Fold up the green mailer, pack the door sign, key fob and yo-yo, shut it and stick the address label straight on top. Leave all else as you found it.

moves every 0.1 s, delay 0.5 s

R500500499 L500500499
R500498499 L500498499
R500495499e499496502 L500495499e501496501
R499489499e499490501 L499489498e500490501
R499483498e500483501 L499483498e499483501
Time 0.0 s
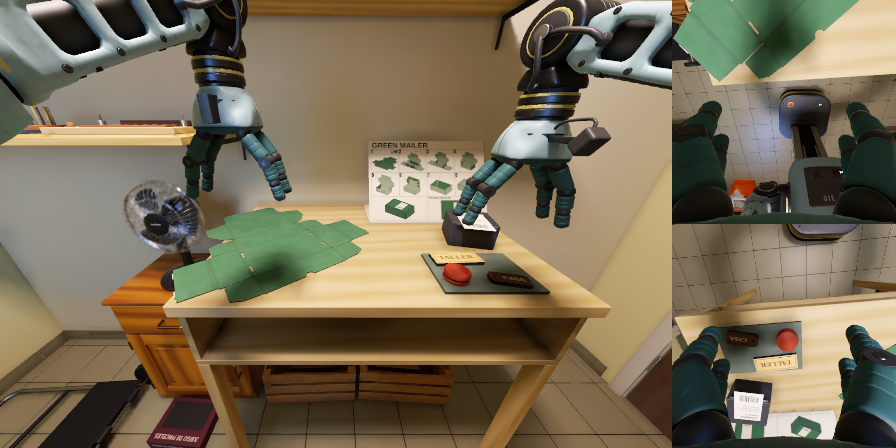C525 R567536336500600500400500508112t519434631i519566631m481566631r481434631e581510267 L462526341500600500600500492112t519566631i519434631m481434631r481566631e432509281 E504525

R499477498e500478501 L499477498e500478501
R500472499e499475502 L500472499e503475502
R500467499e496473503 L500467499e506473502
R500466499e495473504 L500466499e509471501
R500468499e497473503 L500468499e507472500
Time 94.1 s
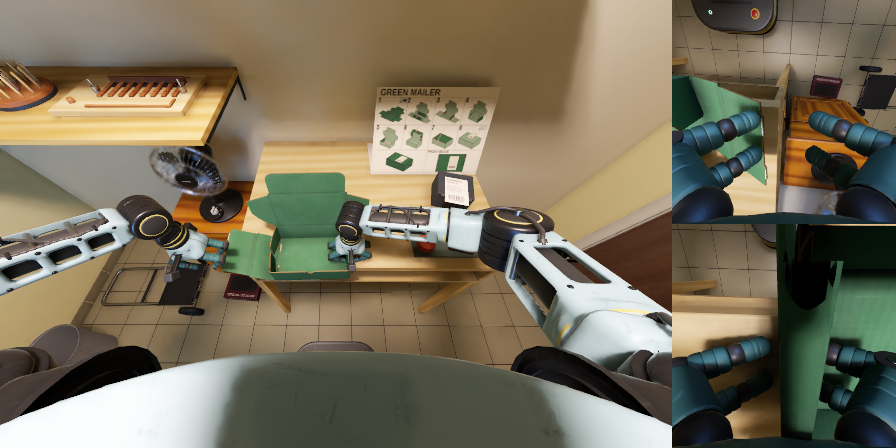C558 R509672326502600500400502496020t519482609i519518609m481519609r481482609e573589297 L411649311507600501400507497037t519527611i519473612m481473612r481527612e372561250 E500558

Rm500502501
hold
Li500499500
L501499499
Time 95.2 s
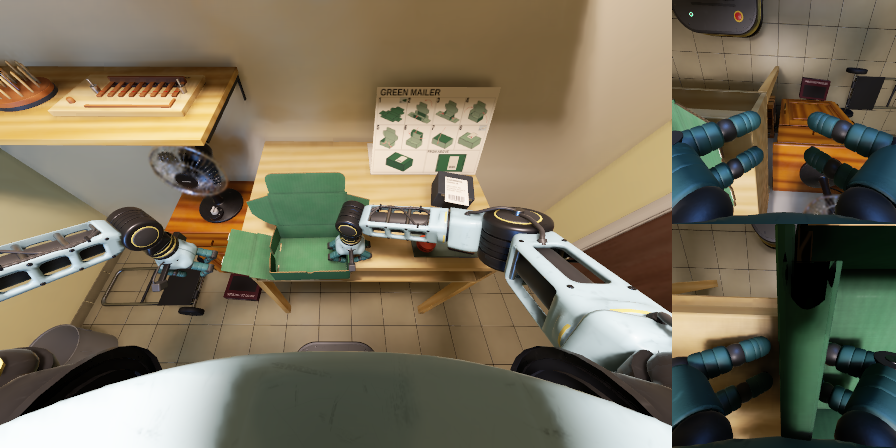C558 R509672326502600500400502496020t519482609i519518609m481519609r481482609e573589297 L404652308502600501400502497036t519526610i519474611m481474611r481526611e372560248 E500558

R500505499t500505500i500500501r500505500
R500506499t500505500i500502500m500495500r500505500
R500507499t500505500m500498500r500505500
R500509498t500505500m500501500r500505500
R501511498t500505500r500505500
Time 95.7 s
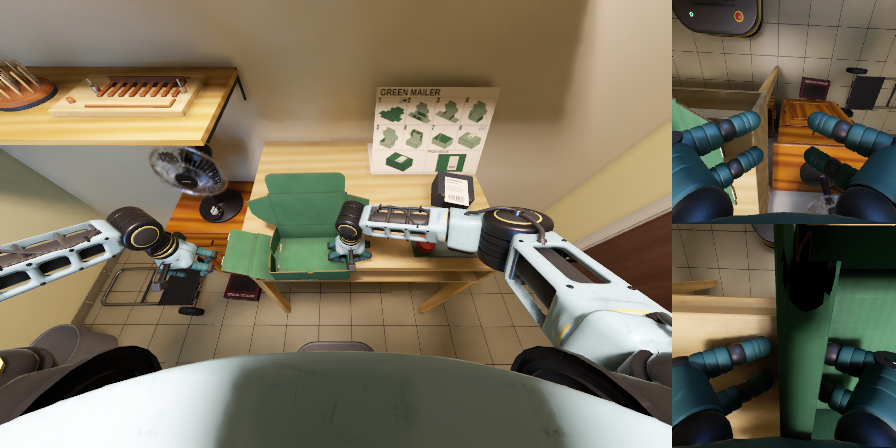C558 R509672326502600500400502496014t519485609i519516609m481517609r481485609e573589298 L404652308502600501400502497036t519526610i519474611m481474611r481526611e372560249 E500558

R501513498t500501500r500505500
R501514498t500501499i500499500m500499500r500501499
R500515498i500498500m500498500r500502498
R500500501500500500500
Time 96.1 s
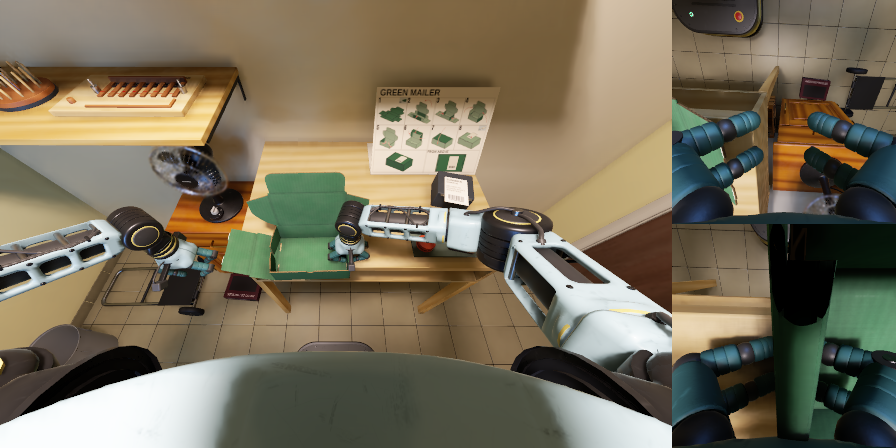C558 R509672327501600500400501496009t519491609i519516608m481514608r481490609e573589298 L404652309502600501400502497036t519526610i519474611m481474611r481526611e372560249 E500558

Rm500498500r500502498
hold
R501501500
hold
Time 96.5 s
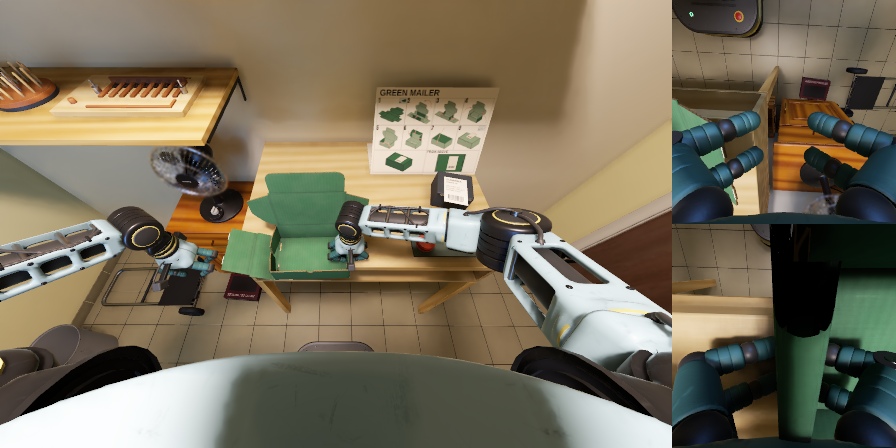C558 R509673327501600500400501496008t519492609i519516608m481515608r481492609e573590298 L404652309502600501400502497036t519526610i519474611m481474611r481526611e372560250 E500558

L500500498
R501503498 L494510499
R500505499i500499499m500497498r500501499 L487522499500500499500
R500507499500500499500 L486529499500500498500
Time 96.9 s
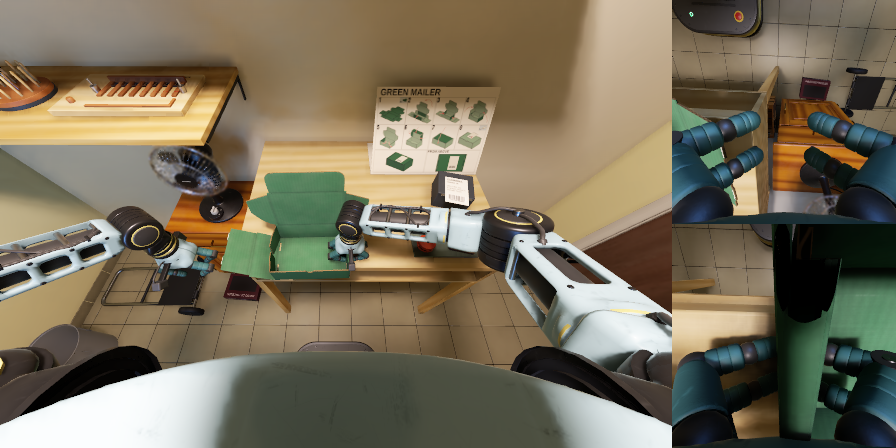C558 R509672326501600500400501496007t519492609i519515608m481515609r481492609e574589297 L404652308502600501400502497036t519526610i519474611m481474611r481526611e372560248 E500558

R500509499 L490529498
L501526499500500498500
Rm500498499 L511522500
Rr500502499 L520515504500500497500
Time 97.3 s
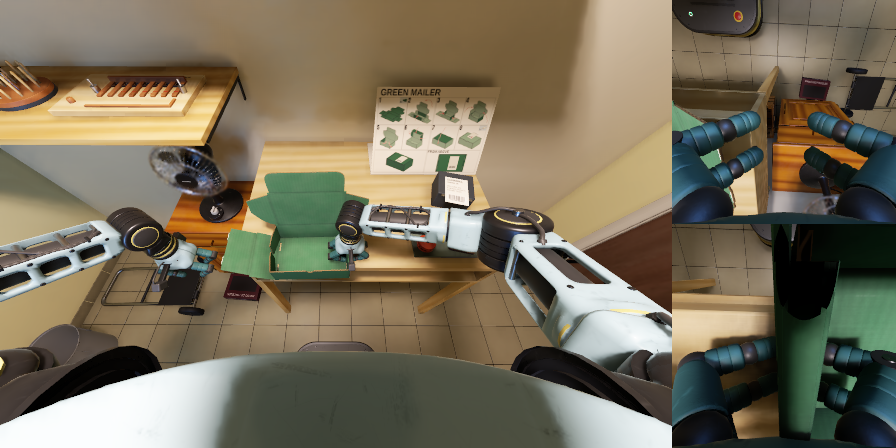C558 R509672327501600500400501496007t519492609i519515608m481514609r481492609e573589297 L402655308503600501400503497036t519526610i519474611m481474611r481526611e372561249 E500558

L525508510500500494500
L529498521500500486500
L532490533501500478500
L536486537501500472500
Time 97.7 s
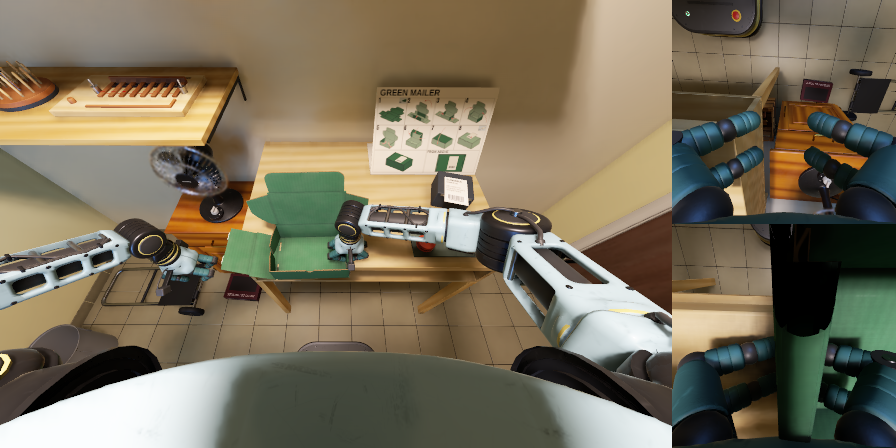C558 R508673327501600500400501496007t519492609i519515608m481514608r481492609e573590298 L401664309505600500400505497036t519526610i519474611m481474611r481526611e373564252 E500558

L541485534502500469500
L545484525502500470500
L548482516502499473500
L549483508501500480500
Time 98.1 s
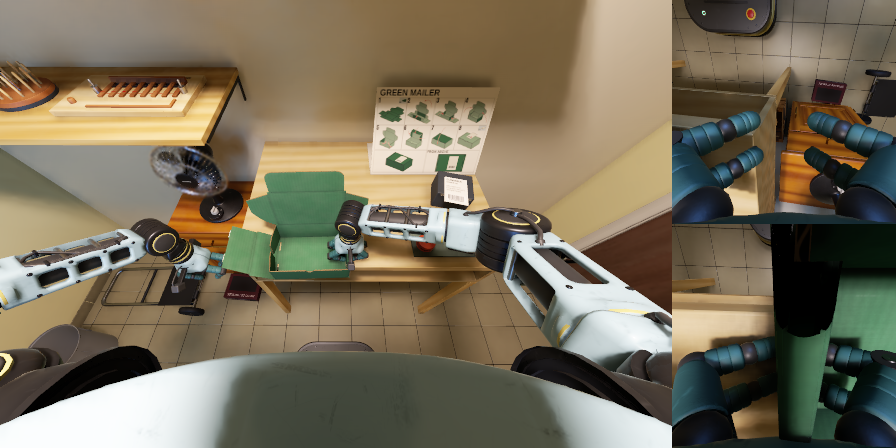C558 R508672327501600501400501496007t519492609i519515608m481514608r481492609e573590298 L410665314518598500402518497036t519526610i519474611m481474611r481526611e374568257 E500558

L548485504501500488500
L547487502500500496500e505502512
L546488501500500502500
L543486501499500509500
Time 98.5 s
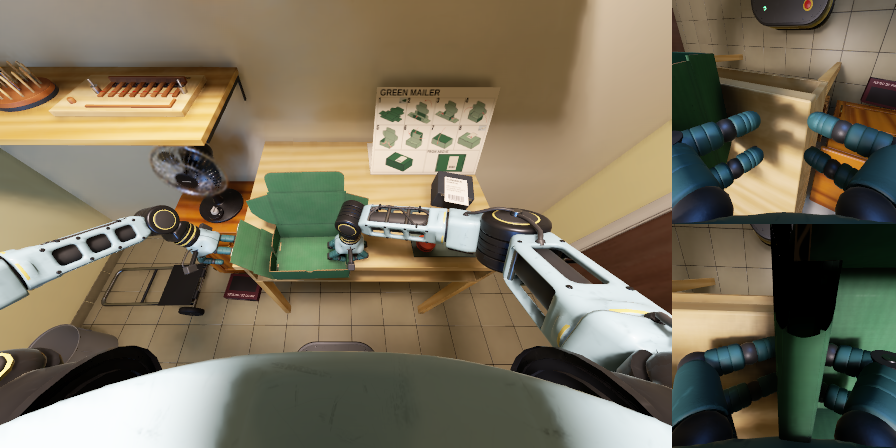C558 R508672327501600501400501496007t519492609i519515608m481514608r481492609e573590298 L425660323549587502413549497036t519526610i519474611m481474611r481526611e377572261 E500558

L541485501499500515500
L538486501500500518500
L535490502500500518500
L529500501500500520500
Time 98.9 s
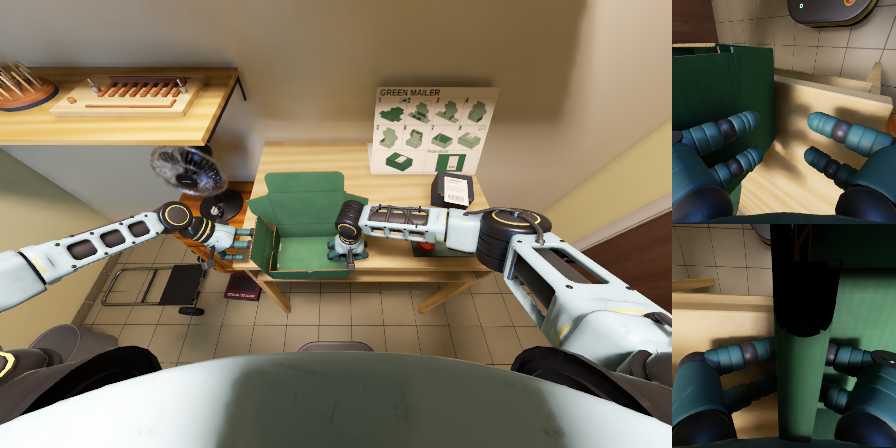C558 R508673327501600501400501496007t519492609i519515608m481514608r481492609e573590298 L440655324556583502418556497036t519526610i519474611m481474611r481526611e378574264 E500558

L520511501499500524500i500496502m500496502
L510521501500500525500
L504527501500500524500i500496502m500496502
L501522501500500517500
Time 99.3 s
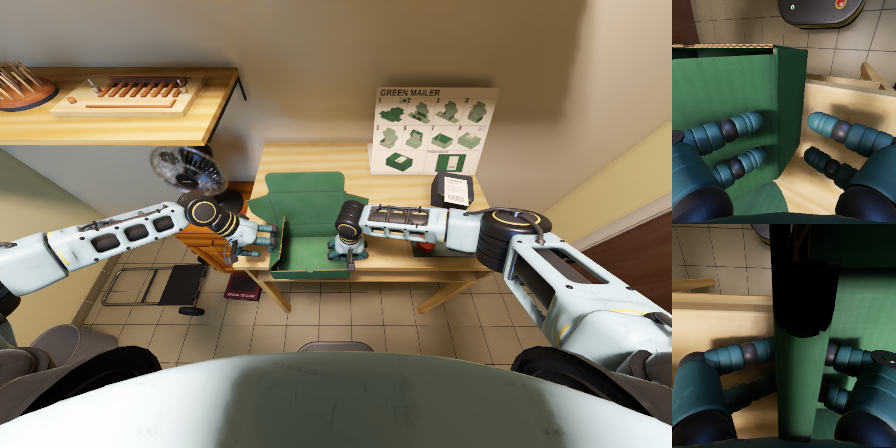C558 R509673327501600501400501496007t519492609i519515608m481514608r481492609e573590298 L453651325542591501409542497034t519526610i519476609m481476609r481526611e382574272 E500558

hold
Lm500498501
Lt500501501
Lm500498501
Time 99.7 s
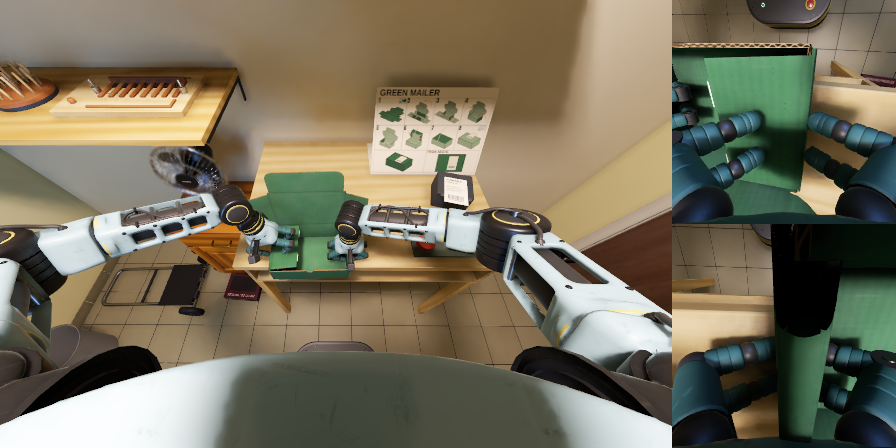C558 R508673327501600501400501496007t519492609i519515608m481514608r481492609e572590298 L457656325517599501402517497036t519526610i519474610m481474610r481526611e389578281 E500558

hold
L499506499500500503500t500496498i500505498m500505498r500495498
L498513500499500507500
L497520500499500510500
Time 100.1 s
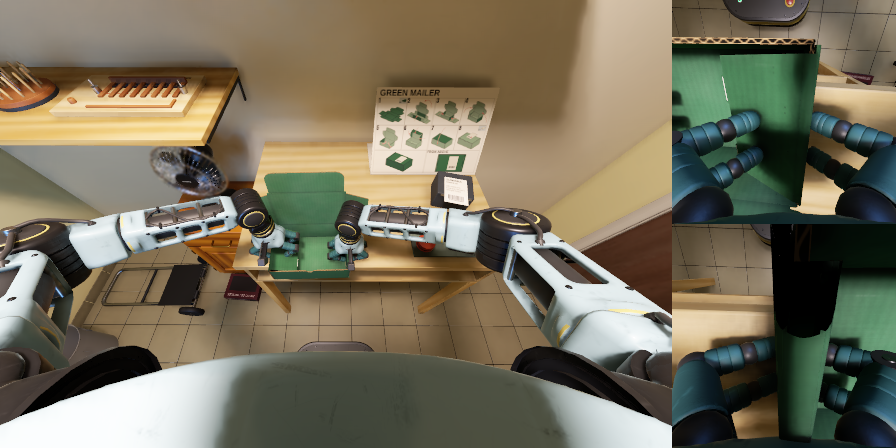C558 R508673327501600501400501496007t519492609i519515608m481514608r481492609e573590298 L457659325509600501400509497037t519527611i519473611m481473611r481526611e392580284 E500558

L496524500
L496525499r500496499
L496524499t500498499i500502500m500502500r500496499
L495519499t500494497i500505497m500505497r500493496
L496510499i500507496m500507496r500493496
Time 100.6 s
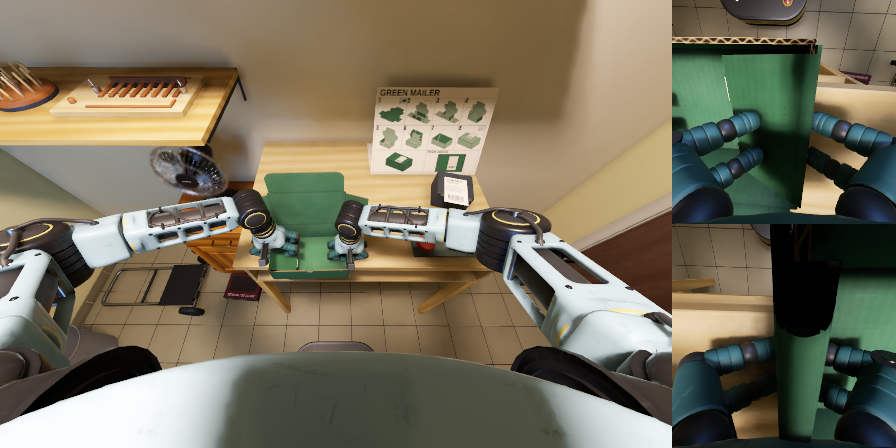C558 R508673327501600501400501496007t519492609i519515608m481514608r481492609e573590298 L456661325505600501400505497033t519525610i519476610m481475610r481525610e394581285 E500558

L496503499t500495497i500507496m500507496r500493496
L497499499t500496499i500506498m500506498r500494498
L497497499i500506498m500506498r500494498
L496496500t500496498i500507497m500506497r500494497
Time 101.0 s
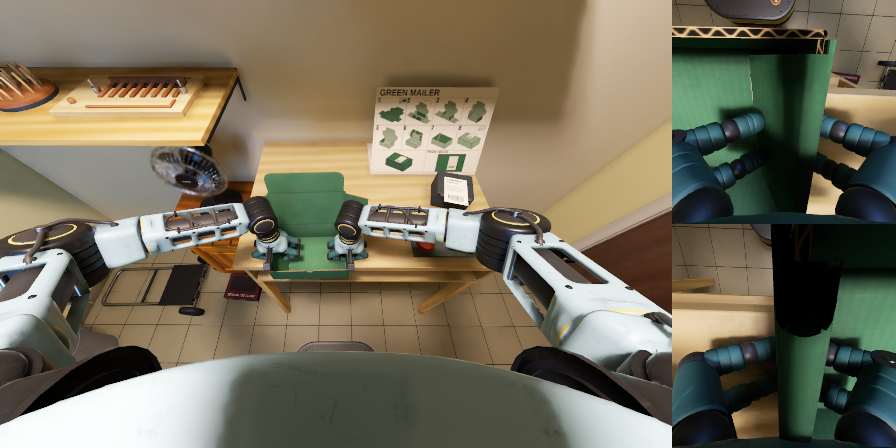C558 R508673327501600501400501496007t519492609i519515608m481514608r481492609e572590298 L455668325500600500400500497029t519523609i519478609m481478609r481522609e396584286 E500558

L496496500i500508496m500507496r500493496
L496496500t500496498m500508496
R500508498499501498500 Lt500496498i500509495m500509495r500493496
L496497500i500510494r500492495
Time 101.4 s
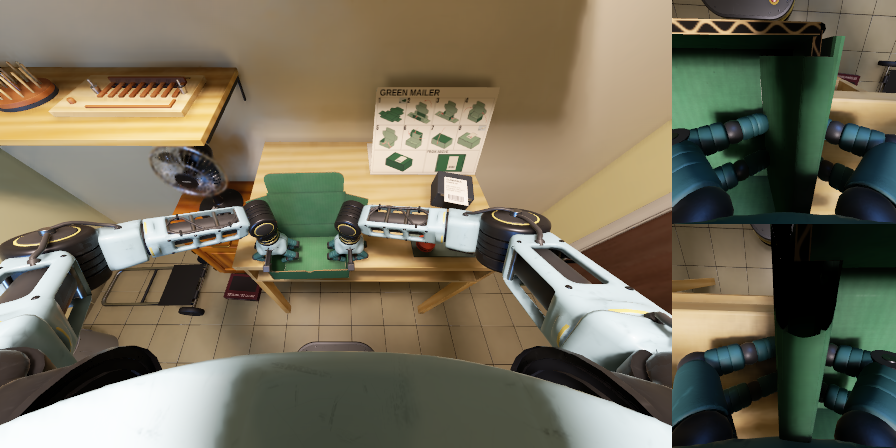C558 R508673327501600501400501496007t519492609i519515608m481514608r481492609e572590298 L454669325500600500400500497021t518518607i519481607m481481607r481518607e396584285 E500558

Lt500496497m500510494
L497498500i500510494r500492495
Lt500496497m500509494r500492495
Li500508495
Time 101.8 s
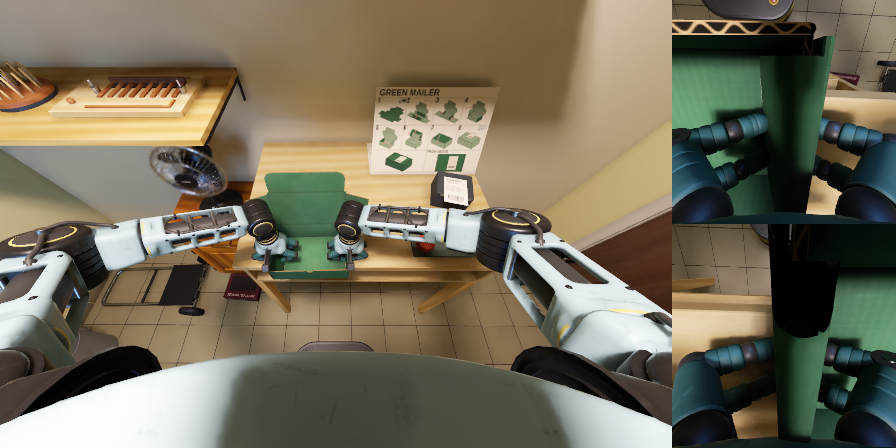C558 R508673327500600501400501496007t519492609i519515608m481515608r481492609e572590298 L453668325500600500400500497020t518517607i519481607m481481608r481517607e395583285 E500558

Lt500496497r500492495
Li500507495
Lm500506496r500493495
Lt500496496m500506495r500493494
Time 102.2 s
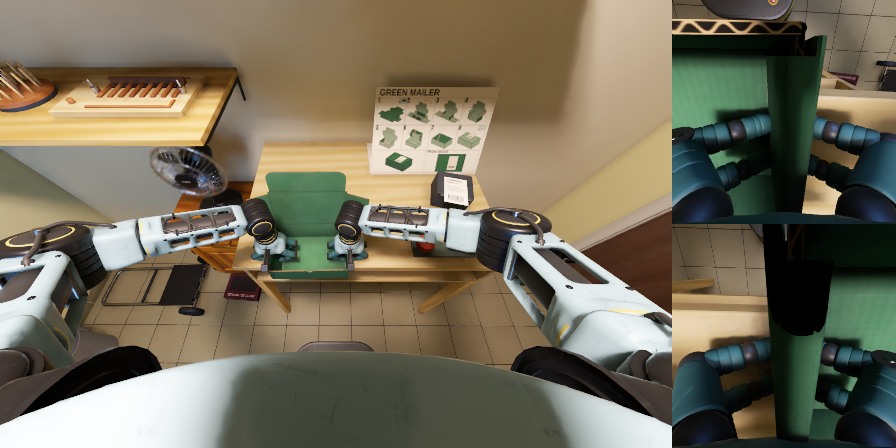C558 R508673327500600500400500497007t519492609i519515608m481515608r481492609e572590297 L453668325500600500400500497014t518516607i519485606m481485606r481515606e395583285 E500558

L499498500t500494496i500509494m500509495r500490494
Lt500491495i500511493m500511494r500487492
L499498500t500491495i500511494m500511495r500487493
Lt500492495i500510494r500487492
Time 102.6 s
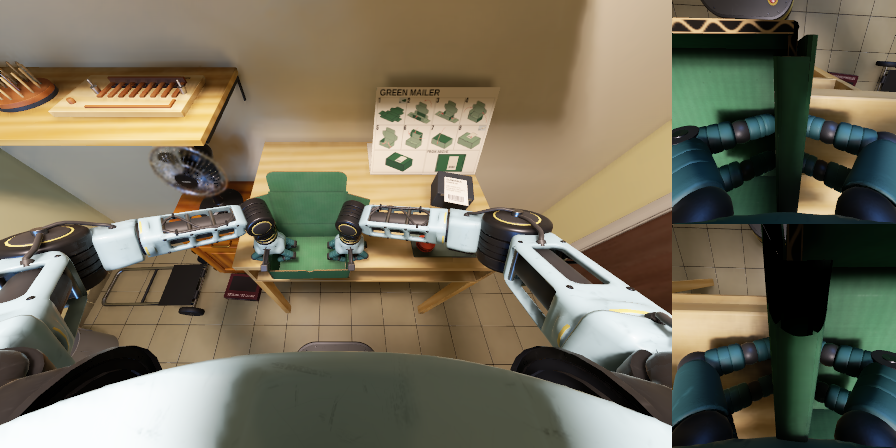C558 R508673327500600500400500497007t519492609i519515608m481515608r481492609e573590297 L453668325500600500400500496010t518514606i519488605m481487605r481513606e395583285 E500558

Lm500510494
Li500511493
Li500511492m500511492r500487490
Lt500493495i500510493m500510493r500489491
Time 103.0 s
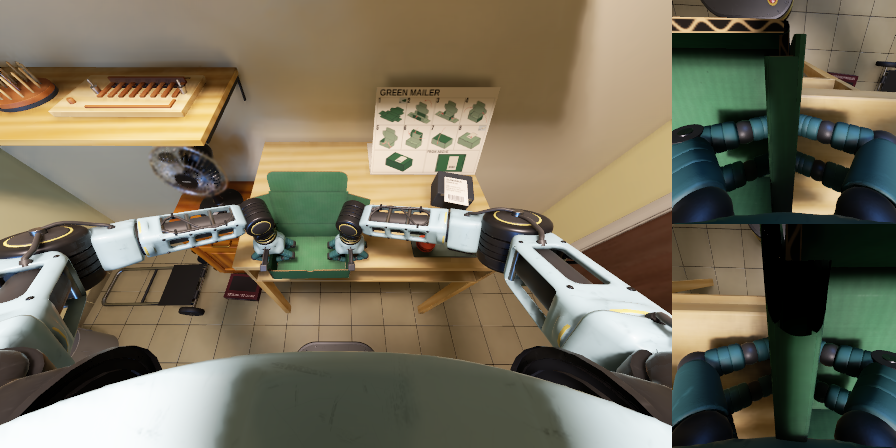C558 R508673327500600500400500497007t519492609i519515608m481515608r481492609e573590297 L452667325500600500400500496004t519511606i519491605m481491605r481510605e395583284 E500558

L500504500t500496497i500506496m500505497r500492494
L499509500500501501500t500498498i500503498m500502499r500495496
L499512500t500499499i500501500m500501500r500497498
L499512500500500502500t500499500i500500501m500499501r500498499
L499512499t500499500i500499501r500499499
L500514499t500500501m500498501
L500512500t500501500m500499501r500500501e505503503
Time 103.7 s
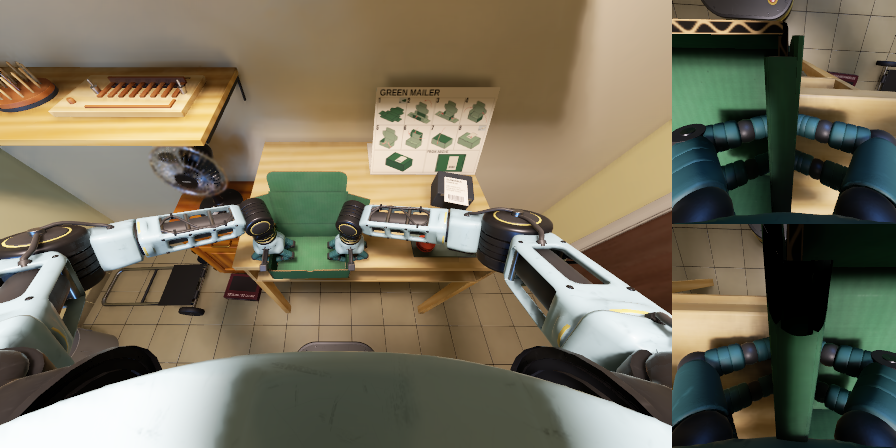C558 R508673327500600500400500497007t519492609i519515608m481515608r481492609e573590297 L452668325500600500400500497004t519511607i519491606m481490606r481510607e395583284 E500558

L500510500t500501500i500500501m500499501e504501503
L500510500i500499501r500501501
L500511500
L499511499t500500501
